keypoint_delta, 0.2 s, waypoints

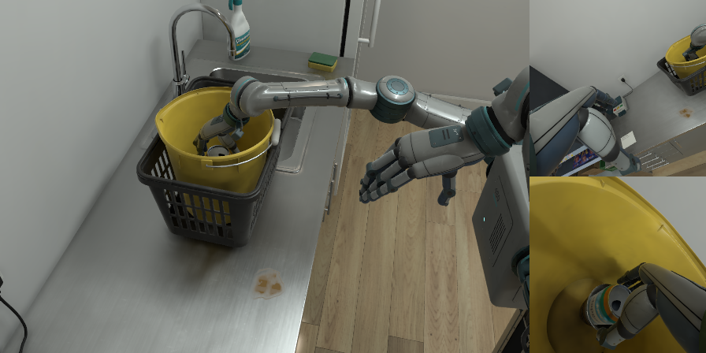R -112 930 1057, 10 100 0, -95 9 29, 85, tips 15 -3 122, 22 97 121, 4 98 123, -13 95 120, -28 94 103. L 204 551 558, -13 99 1, 99 13 -10, 93, tips 15 10 122, 21 -103 119, 4 -105 123, -13 -106 119, -28 -102 98. Camera 1100, 1 69 73, 100 -1 0

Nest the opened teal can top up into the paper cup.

R500500500505500498495501501t500497500i500503499m500503500r500506499l499505498 L500500500
